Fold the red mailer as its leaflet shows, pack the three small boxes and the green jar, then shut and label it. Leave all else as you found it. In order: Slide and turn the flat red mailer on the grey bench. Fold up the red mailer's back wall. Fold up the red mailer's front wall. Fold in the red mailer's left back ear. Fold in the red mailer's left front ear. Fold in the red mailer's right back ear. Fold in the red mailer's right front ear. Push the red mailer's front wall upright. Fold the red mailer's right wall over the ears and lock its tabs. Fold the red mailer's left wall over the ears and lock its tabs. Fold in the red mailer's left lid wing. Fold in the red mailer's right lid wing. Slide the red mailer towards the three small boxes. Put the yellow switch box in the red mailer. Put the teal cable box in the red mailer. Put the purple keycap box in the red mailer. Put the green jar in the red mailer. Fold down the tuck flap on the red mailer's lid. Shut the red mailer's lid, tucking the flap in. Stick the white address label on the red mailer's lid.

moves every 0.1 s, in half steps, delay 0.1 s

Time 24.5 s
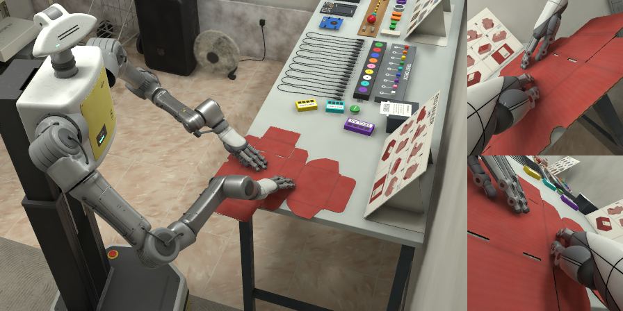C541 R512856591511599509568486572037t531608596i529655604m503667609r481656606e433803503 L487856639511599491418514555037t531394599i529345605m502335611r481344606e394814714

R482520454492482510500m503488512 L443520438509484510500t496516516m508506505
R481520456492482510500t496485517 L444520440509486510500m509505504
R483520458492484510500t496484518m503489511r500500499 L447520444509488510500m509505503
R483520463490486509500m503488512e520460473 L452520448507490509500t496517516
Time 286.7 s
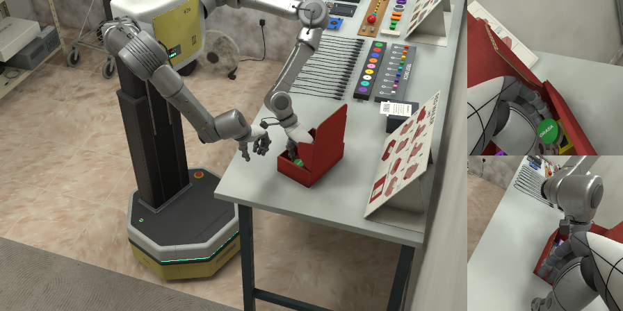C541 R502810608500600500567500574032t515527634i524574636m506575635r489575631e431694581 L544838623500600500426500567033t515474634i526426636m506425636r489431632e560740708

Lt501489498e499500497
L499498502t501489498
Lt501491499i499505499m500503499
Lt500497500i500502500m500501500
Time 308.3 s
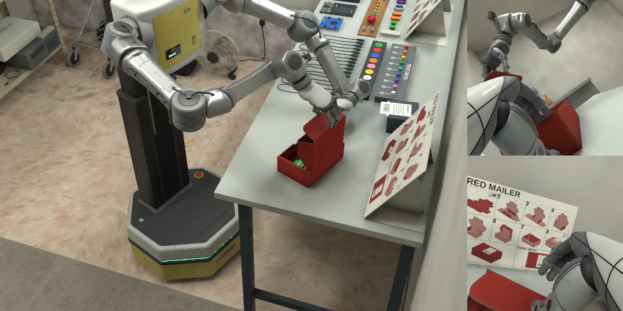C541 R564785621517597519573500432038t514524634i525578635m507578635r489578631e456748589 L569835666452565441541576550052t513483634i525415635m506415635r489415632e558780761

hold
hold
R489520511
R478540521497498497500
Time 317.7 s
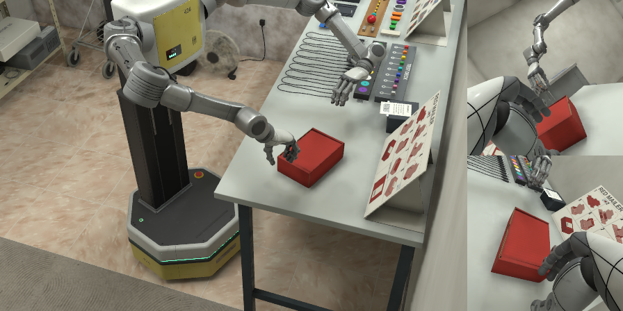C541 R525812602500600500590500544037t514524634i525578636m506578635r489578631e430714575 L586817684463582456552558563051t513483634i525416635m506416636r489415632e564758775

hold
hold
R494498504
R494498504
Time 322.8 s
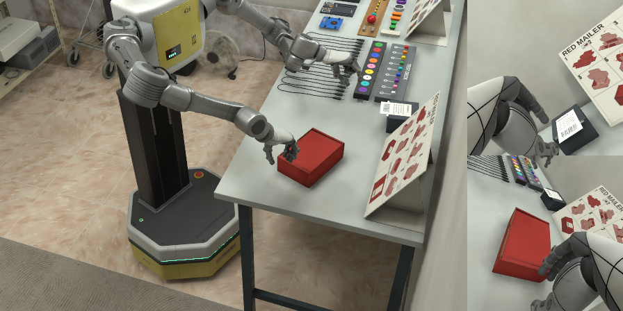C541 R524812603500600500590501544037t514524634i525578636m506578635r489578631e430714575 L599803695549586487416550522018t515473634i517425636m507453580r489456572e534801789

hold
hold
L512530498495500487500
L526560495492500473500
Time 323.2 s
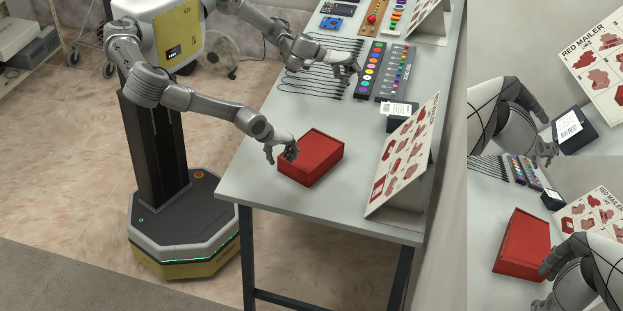C541 R524812603500600500590501544037t514524634i525578636m506578635r489578631e430714575 L601805695552584486418554521018t515473634i517425636m507453580r489456572e532802789

L530570495492500471500e459534500
L530566495494500472500e468528493
L530560495494500474500e473526487
L531554493494502478500
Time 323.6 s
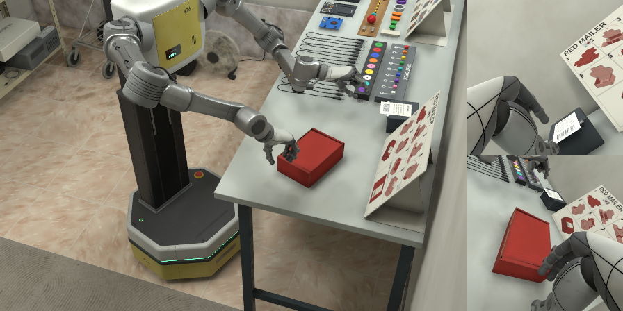C541 R524812603500600500590501544037t514524634i525578636m506578635r489578631e430714575 L610820693570570482433572517018t515473634i517425636m507453580r489456572e524809788

L531544493494502482500
L531534493495500485500
L531524493497500490500
L531514493498502495500
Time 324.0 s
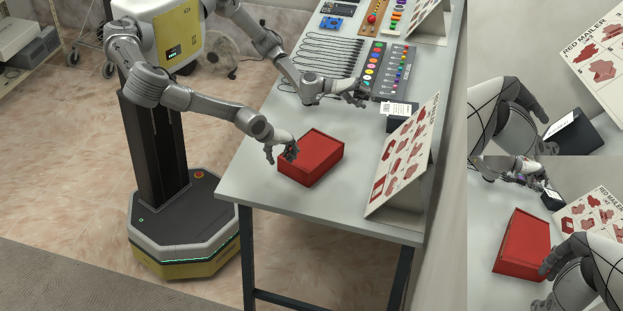C541 R524812603500600500590501544037t514524634i525578636m506578635r489578631e430714575 L617827692575563480439578516018t515473634i517425636m507453580r489456572e523811784

L532506491
L533502492
L533500492
L529498492
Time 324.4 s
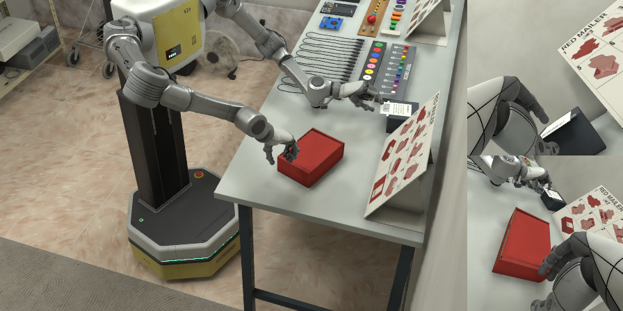C541 R524812603500600500590501544037t514524634i525578636m506578635r489578631e430714575 L625829690576562479440579516018t515473634i517425636m507453580r489456572e527810780

L517496496
hold
hold
hold
hold
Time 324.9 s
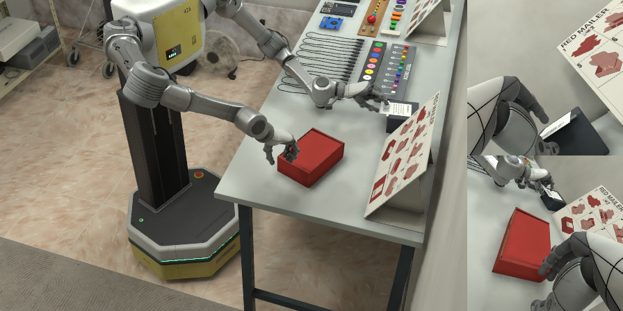C541 R524812603500600500590501544037t514524634i525578636m506578635r489578631e430714575 L627829689576562479440579516018t515473634i517425636m507453580r489456572e528810778

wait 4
L502500501t501496500i500504500
L506502500t501495500i500505500
Lt501495500i500505500
Lt501496500i500505500
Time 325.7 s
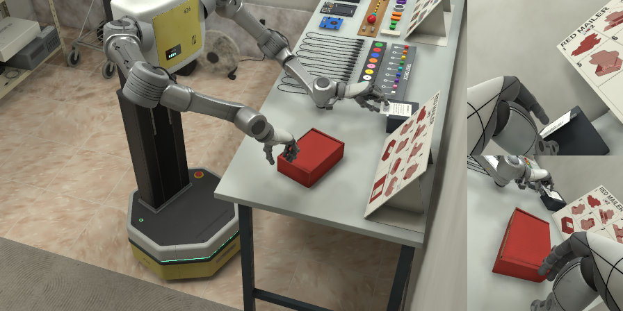C541 R524812603500600500590501544037t514524634i525578636m506578635r489578631e430714575 L628829689576562479440579516013t515469634i517429636m507453580r489456572e529809778

L499496502t501496500i500505500
Lt501496500i500506500
Lt500496500i500506500
Lt501496500i501506500
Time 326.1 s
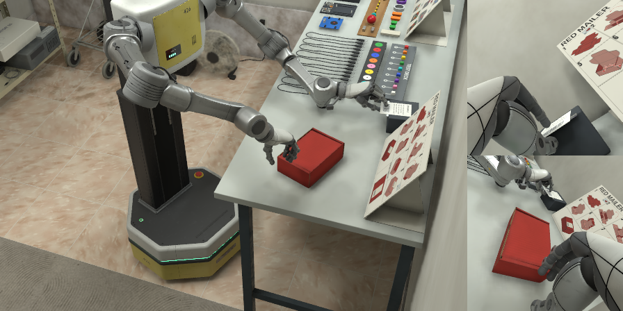C541 R524812603500600500590501544037t514524634i525578636m506578635r489578631e430714575 L628829689576562479440579516004t516464634i517436636m507453580r489456572e529809778

Lt501496500i501506500
Lt501496500i501506500
Lt501496500i501506499
Lt500499500i500503499
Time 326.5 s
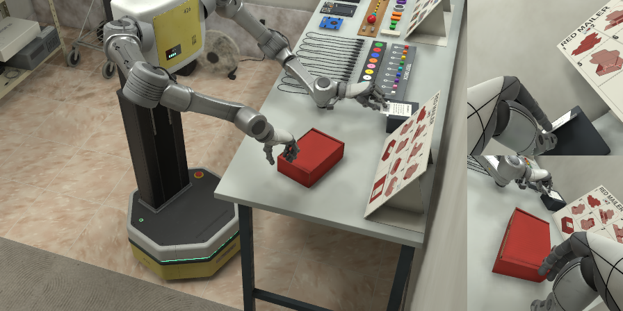C541 R524812603500600500590501544037t514524634i525578636m506578635r489578631e430714575 L628829689576562479440579516000t517461635i518441636m507453580r489456572e529809778

Lt500495498i500506497m500500499r500500499
Lt501491496i501510496m500500496r500500497
Lt501488496i502512496
Lt501490497m500500497r500500497
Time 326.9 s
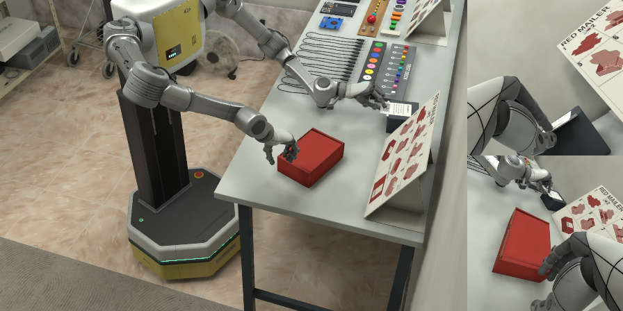C541 R524812603500600500590501544037t514524634i525578636m506578635r489578631e430714575 L628829689576562479440579516000t517459633i518442635m507453577r489456569e529809778

Lt500491497m500500497r500500497
Lt500491497m500500497r500500497
Lt500491497m500500497r500500497
Lt500491497m500500497r500499497
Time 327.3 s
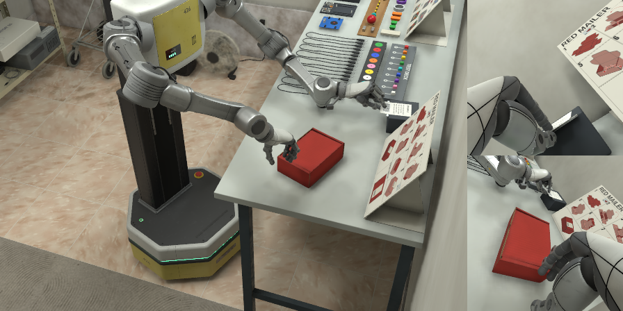C541 R524812603500600500590501544037t514524634i525578636m506578635r489578631e430714575 L628829689576562479440579516000t517459634i518443636m507453574r489456566e529809778

Lt500491497m500500497r500499497
Lt500491497m500500497r500499497
L496490500t500491497m500500497r500499497e507494499
L498480499t500491497m500499497e509492499
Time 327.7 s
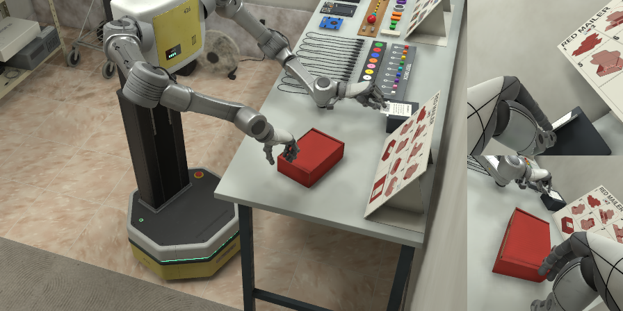C541 R524812603500600500590501544037t514524634i525578636m506578635r489578631e430714575 L629828689576562479440579516000t517458633i518443636m507452570r489454561e529809778

L501472498t500492497r500499498e510494497
L505464498t500492498i502512496e512492496
L510456496t500492498i502511496e518488494
L515454495t500492498
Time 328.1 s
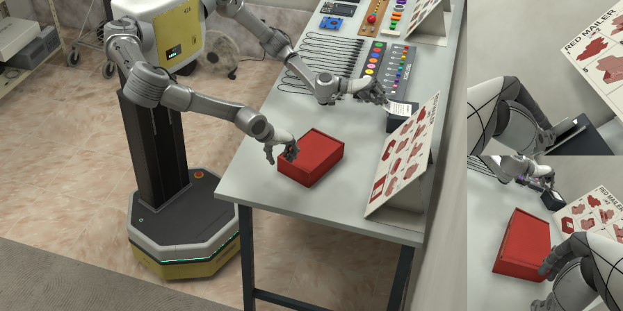C541 R524812603500600500590501544037t514524634i525578636m506578635r489578631e430713575 L630821689576562479440579516000t517457633i518445635m507452568r489454560e532807779

L515460495t500491497i502511496
L513464495t500491497
L510468497t500492497
L506466500t500492497
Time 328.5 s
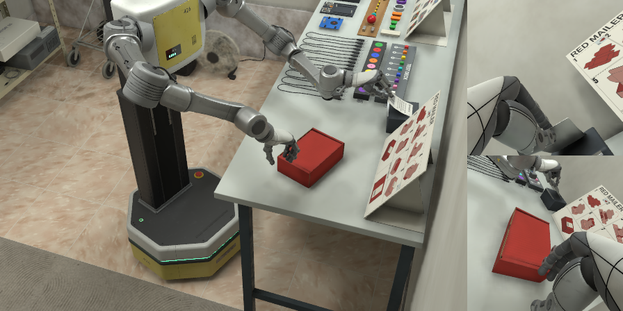C541 R524812603500600500590501544037t514524634i525578636m506578635r489578631e430714575 L634814688576562479440578516000t517457633i518445635m507452568r489454560e535804778

L500452500t500492497
L496440500t500492497e518482503
L493440501t500491497e519480506
L488448502t500491497e516484504
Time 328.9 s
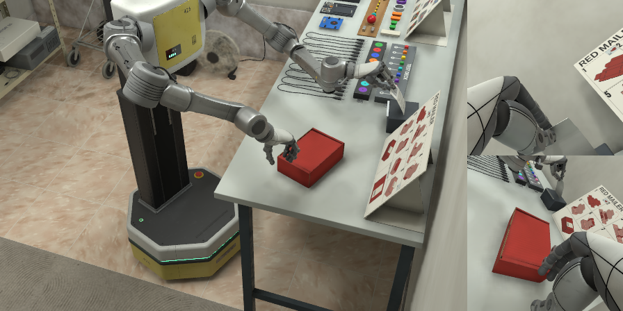C541 R524812603500600500590501544037t514524634i525578636m506578635r489578631e430714575 L634803688576562479440578516000t517457633i518445635m507452568r489454560e538801779

L483468499t500491497
L477486497501502498500t500492497
L469494492501506498500t500492497
L459494483500508500500t500492497
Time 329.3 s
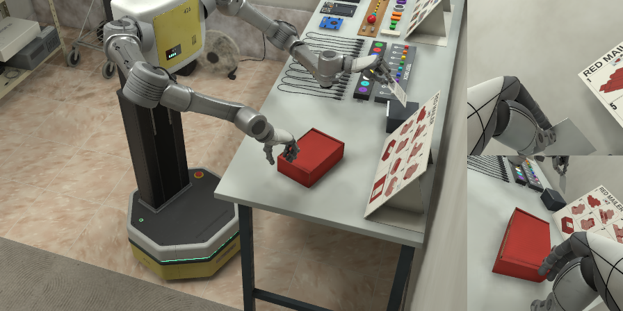C541 R524812603500600500590501544037t514524634i525578636m506578635r489578631e430714575 L629799687576562478441579517000t517457633i518445635m507452568r489454560e538800781

L447494476500510500500t499491497
L438494472500510500500t499491497e493506501
L433496468501512503500t499491497
L428496464501514503500t499491498
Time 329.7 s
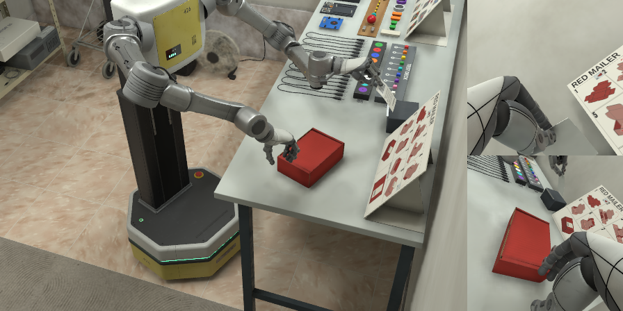C541 R524812603500600500590501544037t514524634i525578636m506578635r489578631e430714575 L617798680573562472442578522000t517457633i518445635m507452568r489454560e536802782

L422496457500516500500t499491498
L418496453500518500500t499491497e493510491
L416496453502518501500t499492497e496508488
L416496453501516503500t499492497e493514480
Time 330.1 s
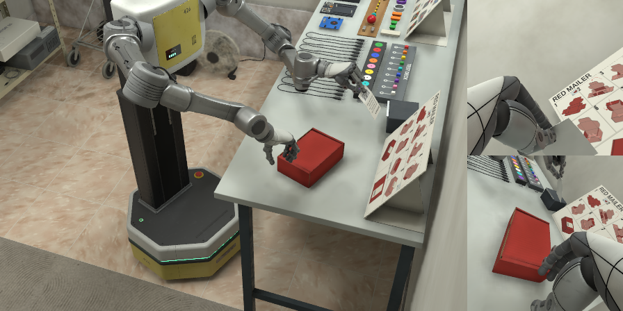C541 R524812603500600500590501544037t514524634i525578636m506578635r489578631e430714575 L597797669568563463445578531000t517457634i518445635m507452568r489454560e533805781

L415496448499516502500t499492497e492516471
L416496446500516500500t499492497e492518467
L419496445500514500500t499492497e491518459
L419498443499512502500t499492497e490518455
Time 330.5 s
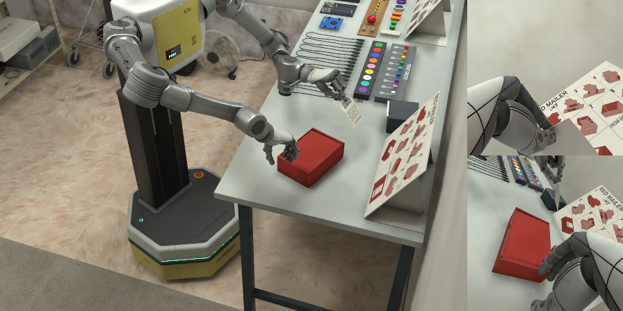C541 R524812603500600500590501544037t514524634i525578636m506578635r489578631e430714575 L578797656563563456448577536000t517457633i518445635m507452568r489454560e531809774

L426498444501512503500t499492497
R501500503500498500500 L430498445502510501500t499492497
R518506503500488500500 L438498446499506502500t499491497
R537512504500476500500 L447498446499504502500t499491497e489514442
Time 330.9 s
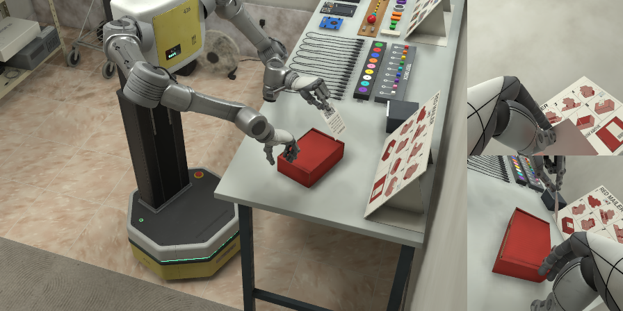C541 R526813603500600500588501548037t514524634i525578636m506578635r489578631e433714576 L565797645560564453449577540000t517457633i518445635m507452568r489454560e527814762

R546514508501472498500 L455504447t499491497e491510442
R547512506501472498500 L457510446500502500500t499491497e485512442
R545512506500470500500 L458514444t499491497e480512442
R541510506500472500500 L463516448t499491497e481510447
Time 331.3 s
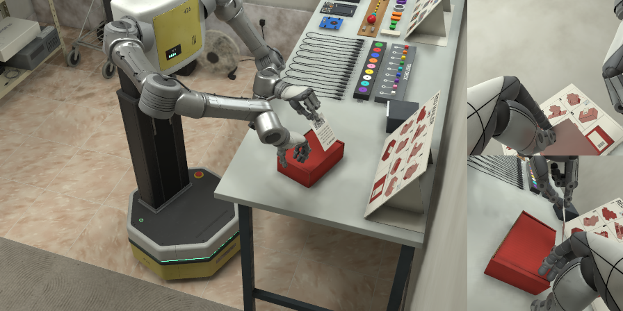C541 R537816604500600500575500566037t514524634i525578636m506578635r489578631e440728578 L556799633560564452450577540000t517457633i518445635m507452568r489454560e523816749

R524506505501484498500 L478510469t499491497
Lt499491497
R498498504498500499500 Lt499491497
Lt499491497
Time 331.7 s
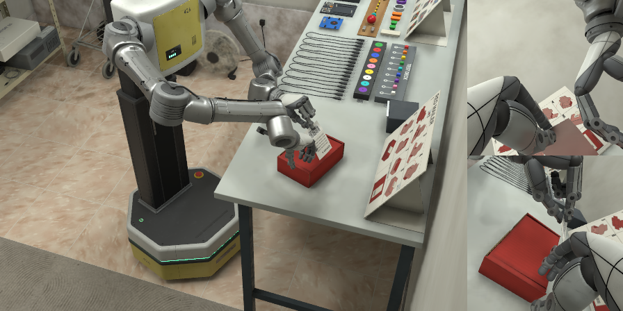C541 R540817604500600501570499571037t514524634i525578636m506578635r489578631e444733579 L553801629560564452450577540000t517457633i518445635m507452568r489454560e522817745

L499498502t499491497
Lt499491497
R500498500 L500500500t499491497
R500498500 L502500501t499491497
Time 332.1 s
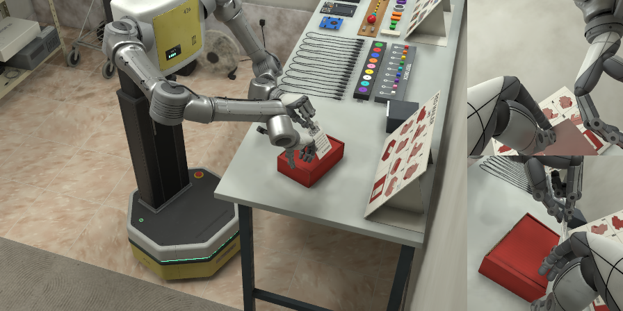C541 R540817604500600500570500571037t514524634i525578636m506578635r489578631e444733580 L553801629559564452450576540000t517457633i518445635m507452568r489454560e522817745

L501498503t499492497
Lt499492498
Lt499491498
Lt499491497
L493506506500504500500t499491497
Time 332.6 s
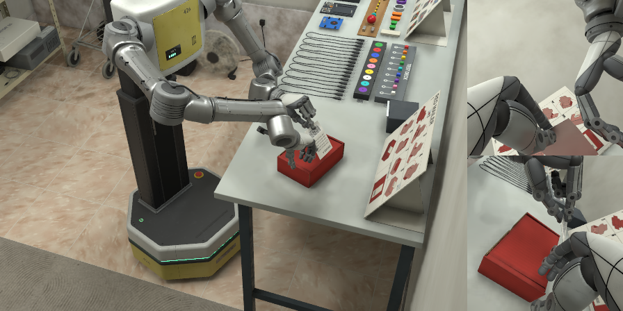C541 R540817604500600500570500571037t514524634i525578636m506578635r489578631e444733580 L553801629559564452450576540000t517457634i518445635m507452568r489454560e522817746

L485518515500512500500t499492497
L484526517500514500500t499492497
L491530511500508500500t499492497
L493530508t499492497
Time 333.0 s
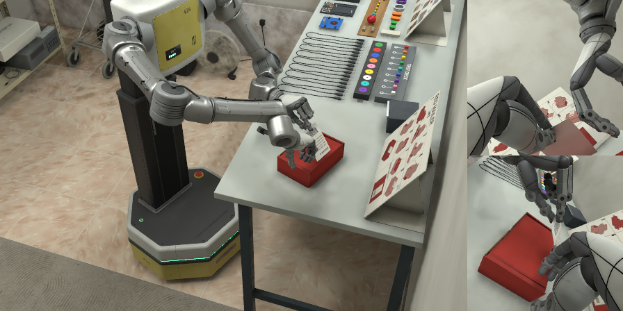C541 R540817604500600500570500571037t514524634i525578636m506578635r489578631e444733580 L551805631556565448453576544000t517457634i518445635m507452568r489454560e522818752

L487528512t499492497e494504515
L485518511t499491497e495502513
Lt499490497
L497500503t499491497
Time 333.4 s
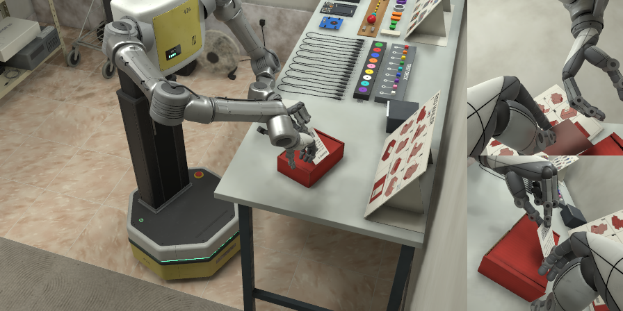C541 R540817604500600500570500571037t514524634i525578636m506578635r489578631e444733580 L549811633556565448453576544000t517457634i518445635m507452568r489454560e520819755

Lt499491497
Lt499491497
L496504505t499491497
L488514513t499491497
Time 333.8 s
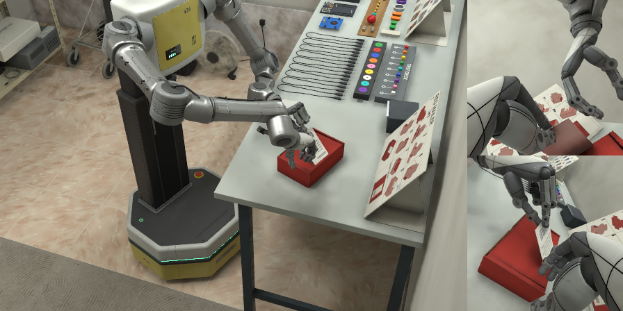C541 R540817604500600500570500571037t514524634i525578636m506578635r489578631e444733580 L549811633556565448453576544000t517457634i518445635m507452568r489454560e519819756

L484522517t499491497
L484528517t499491497
R511498515 L485532515t499491497
R532500539 L487534512t499491497
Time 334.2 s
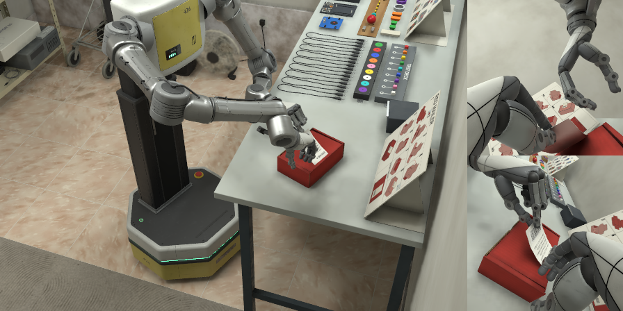C541 R541817604500600500570500571037t514524634i525578636m506578635r489578631e445733580 L546816636556565448453576544000t517457634i518445635m507452568r489454560e516821760

R545502553e552506532 L492534510t499491497e495502511
R546502556e554504537 L497532507t499491497e501500507
R542504552 L498522506t499491497
R536506545 L497508503t499491497
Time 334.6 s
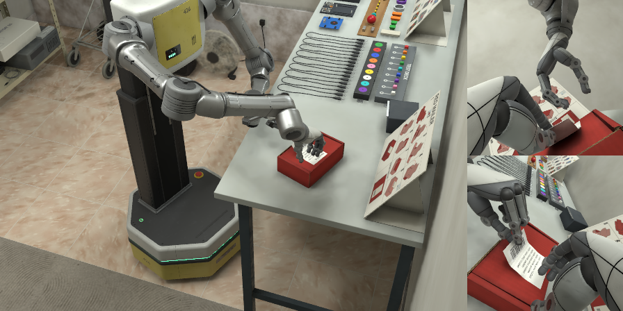C541 R550818615500600501570500571037t514524634i525578636m506578635r489578631e455734587 L544824638556564448453576544000t517457634i518445635m507452568r489454560e514821762

R528508537 Lt499491497
R524508531 Lt499491497
R516510524 Lt499491497
R511512515 Lt499491497
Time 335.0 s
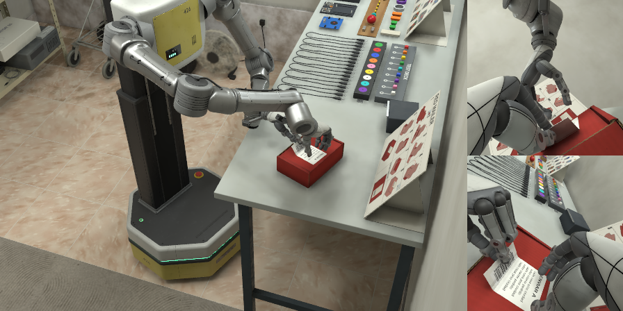C541 R557821623500600500570500571037t514524634i525578636m506578635r489578631e461737592 L544825638556565448453576544000t517457634i518445635m507452568r489454560e514821762

R505516509 Lt499491497
R499520502500502500500e511516511 Lt499491497
R497526501e509520510 Lt499491497
R497532503e506526511 Lt499491497
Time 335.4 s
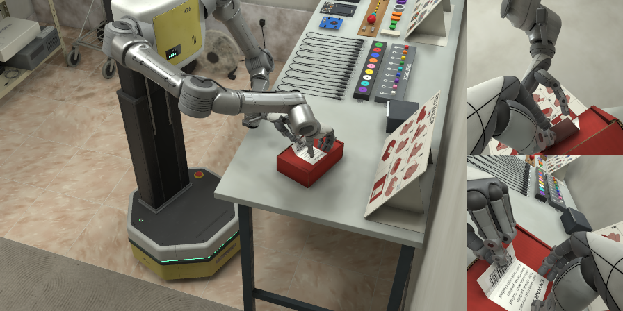C541 R558825624500600501571500570037t514524634i525578636m506578635r489578631e463740594 L544825638555565448453576544000t517457634i518445635m507452568r489454560e514821762

R496528500 Lt499491497
R494516498 Lt499490497
Lt499490497
Lt499490496
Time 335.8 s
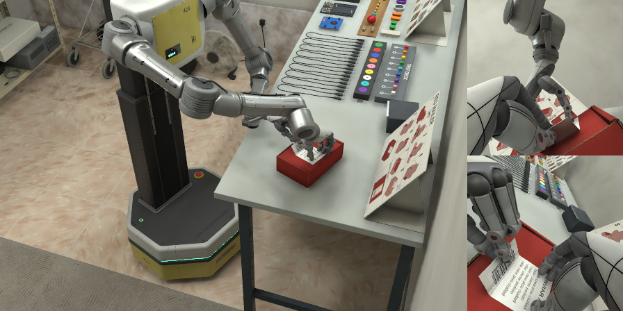C541 R558828624500600500571500570037t514524634i525578636m506577635r489578631e463741595 L544825638556565448453576544000t517458634i518446635m507452568r489454560e514821762

R496516498500500500500m500501501 Lt499490496
Lt499491497
Rt500500501 Lt498490497
Lt499495498i501505498
Lt500500499i500501500
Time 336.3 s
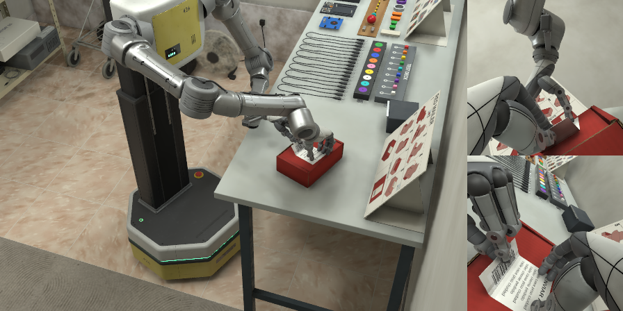C541 R559828624500600500571500570037t514524634i525578636m507577635r489578631e464741595 L544825638556565448453576544000t517458634i518445635m507452568r489454560e514821762

L501496498t500501500i500499500
hold
Lt500501500i500498500
Rm500502501
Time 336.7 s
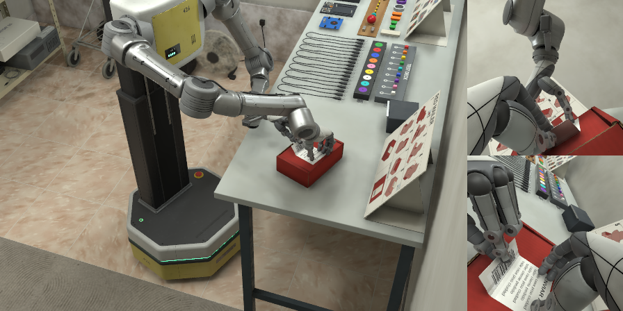C541 R559828624500600500571500570037t514524634i525578636m507577635r489578631e464741595 L544824638556564448453576544000t517461634i519447635m507452568r489454560e514821762

Ri499499499 Lt500503499i499490500m500500501r500500501
Lt499507499i498482499m500501506r500502505
Rm500502502 Lt499508500i498486499r500503507
Ri500501501 Lt499507500i499493500m500503506r500503507
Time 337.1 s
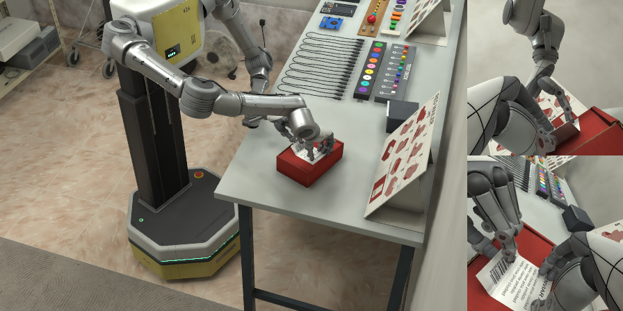C541 R559828624500600500571500570036t514524634i524577635m507578635r489578631e464741595 L544824638556565448453576544008t516467633i517433634m507453573r489456564e514821762

Rt500499500 Lt499505500m500502505r500501506
Rt500499500 Li500502501r500500504
L503498499t500502501
Ri501500500 L503496499t500500501m500499502r500500502
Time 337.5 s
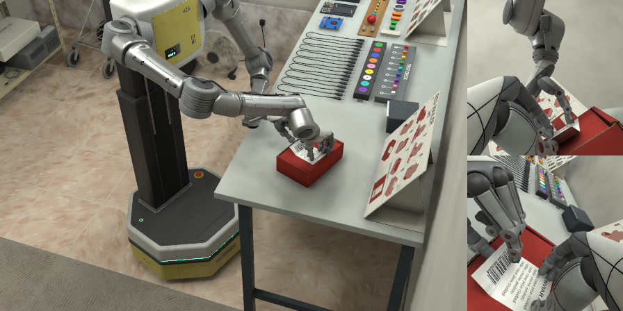C541 R559828624501600500571499570037t514524634i524578636m507577635r489578631e464741595 L544824637556564448453576544011t515471634i517433636m507455577r489457570e514821761

L503496499t500499501
L503496497
Rm500503502 L503496497t500499501m500499502
hold
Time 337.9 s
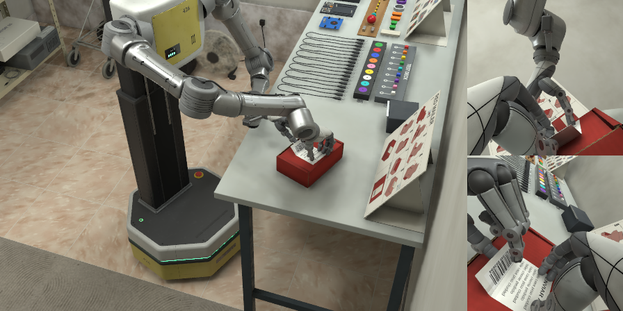C541 R559828624501600500571499570037t514524634i525578636m507577635r489578631e464741595 L545823637556565448453576544009t515469634i517433636m507454579r489457572e515821761

Lt500499500
hold
hold
hold
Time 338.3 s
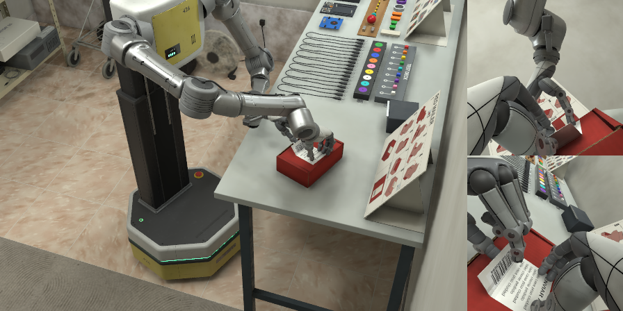C541 R559828624501600500571499570037t514524634i525578636m507577635r489578631e464741595 L545823637556565448453576544008t516468634i517433636m507453580r489457572e515821761

Rt500499501m500504502 L503498497
L507498494
Lt500501500
hold
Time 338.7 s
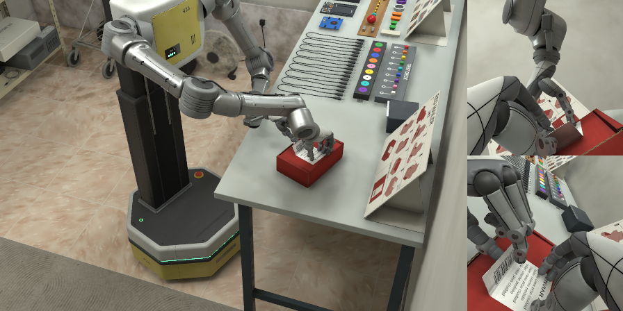C541 R559828624501600500571500570037t514524634i525578636m507577635r489578631e464741595 L546823636556565448453576544007t516466634i517433636m507453580r489457572e515820760

Rt500498500
Lt500503501
hold
hold
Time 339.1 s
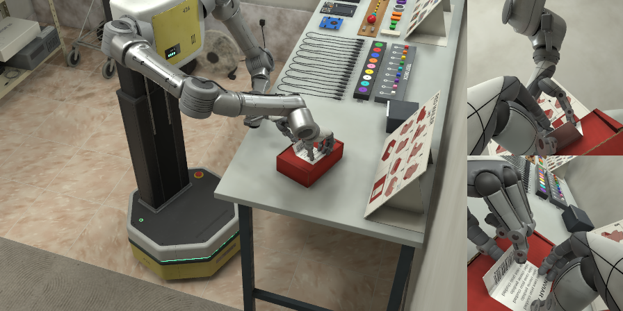C541 R559828624501600500571499570037t514524634i525578636m506577635r489578631e464741595 L546823636556565448453576544008t516467634i517433636m507453580r489457572e515820760

Rm500505502 L493500508
L483500515t500503501
L482498517t500501500
L480494518
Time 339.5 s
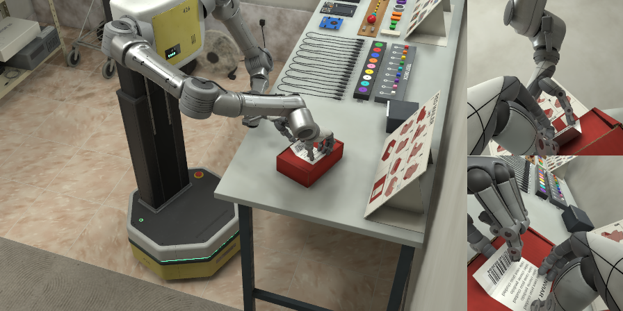C541 R559828624500600500571499570037t514524634i525578636m507577635r489578631e463741595 L544824638556564448453576544013t515472636i517433636m507453580r489457572e514821762

L476492522t501497499
R494516498i499500500 L473490524t501496498
L481492516t501496498
Ri499500500 L488494508t501496498
